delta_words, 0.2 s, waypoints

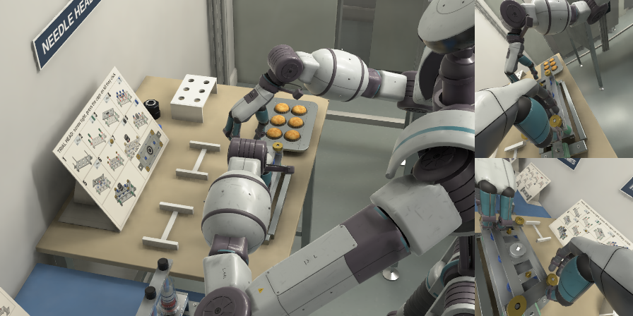R 1 1210 1540, -1 100 2, -94 0 -33, 31, tips 21 32 153, 34 84 154, 9 83 154. L 32 1212 1309, 0 100 -1, -10 -1 -100, 32, tips 22 -32 153, 34 -84 155, 9 -83 154. Base. Camera 1349, -2 64 77, 100 3 0

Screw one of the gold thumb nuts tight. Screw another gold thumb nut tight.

R down 1 away 1 ccw 20 open 7t500496500i500503500m500504501 L right 1 down 1 away 1 ccw 20 tipleft 1 open 7t499503500i500497500m500496500 B500500500
